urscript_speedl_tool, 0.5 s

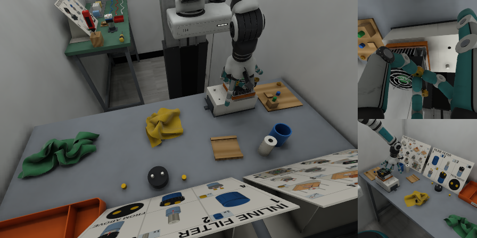R 210 427 531, 16 96 24, -64 -8 76, 15, tips 0 -14 130, 94 -30 144, 9 13 133, -10 12 132, -97 -31 142. Base. Camera 578, -4 76 64, 100 6 0

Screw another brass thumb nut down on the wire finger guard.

speedl(in_tool([0.001, 0.000, 0.000, 0.00, -0.01, 0.18]), a=5)
rq_move(228)
set_thumb([0.000, -0.010, 0.003])
set_index([0.000, 0.000, 0.000])
set_middle([0.013, 0.007, 0.009])
set_ring([-0.007, 0.014, 0.010])
set_little([0.003, 0.001, 0.005])
set_base([0.000, 0.000, 0.000])
